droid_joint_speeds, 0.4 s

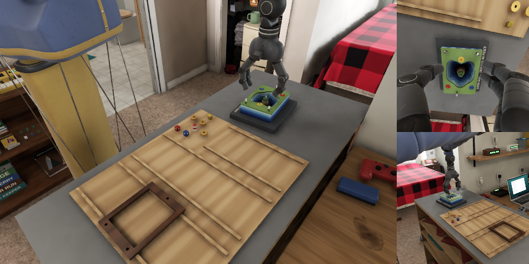R joints 99 10 -112 86 -70 10 -2, 804 76 993, 0 1 -100, -98 20 0, 84, tips 0 -54 176, 15 52 177, -15 52 177. Torso joints 806. Camera 953 -727 1438, -35 69 -63, 91 42 -4

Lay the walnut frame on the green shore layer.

[0.05, 0.48, -0.04, 0.47, 0.00, -0.14, 0.01, 0.07, 0.000, -0.045, 0.001, 0.000, 0.051, 0.001, 0.000, 0.051, 0.001, 0.000]
